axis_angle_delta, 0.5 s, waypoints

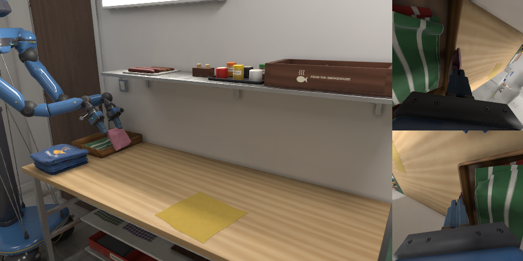R 670 55 139, 60 -19 -78, -73 27 -63, 2. L 714 163 137, 52 -38 -76, 72 -28 63, 3. Base. Camera 1645 -1618 724, -22 93 -30, 97 23 -2

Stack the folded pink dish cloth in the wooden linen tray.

right position: -9.6 3.2 -6.1; rotation: 0.50 0.85 0.18 1.7; gripper: 0.1
left position: -9.5 3.3 -6.1; rotation: 0.73 0.58 0.36 1.8; gripper: 0.0
base: 0.0 0.0 0.0
